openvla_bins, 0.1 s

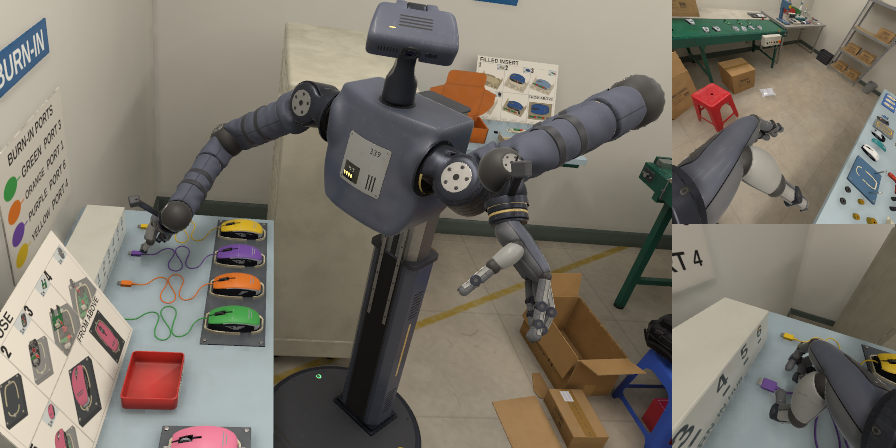R -517 56 1584, -57 71 41, -8 -55 83, 18, tips 17 24 107, 17 70 107, 6 44 75, -10 40 66, -22 39 60. L 240 126 858, -55 82 -18, -83 -53 16, 96, tips 15 12 123, 21 -106 124, 4 -106 125, -13 -107 122, -28 -104 102. Base. Camera 991, 14 -84 -53

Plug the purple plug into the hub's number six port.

124 132 130 128 128 128 47 128 128 128 128 128 128 128 128 128 128 128 128 128 128 128 128 128 128 128 128 128 255 128 128 128 128 128 128 128 128 128 128 128 128 128 128 128 128 128 128
